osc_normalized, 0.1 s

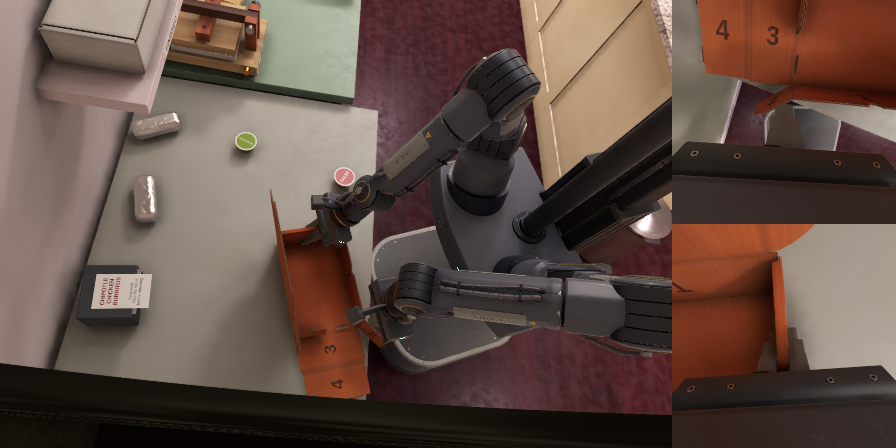R 534 -108 21, 55 -5 -83, -7 -100 1, 8. L 462 131 99, 8 -1 -100, -6 -100 0, 0. Base. Camera 739 267 1027, -26 -35 -90, -94 29 15

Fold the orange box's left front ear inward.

[0.001, 0.000, -0.007, 0.000, 0.000, 0.000, 1.00, -0.091, 0.031, -0.066, 0.003, 0.040, -0.016, 1.00, 0.000, 0.000, 0.000]
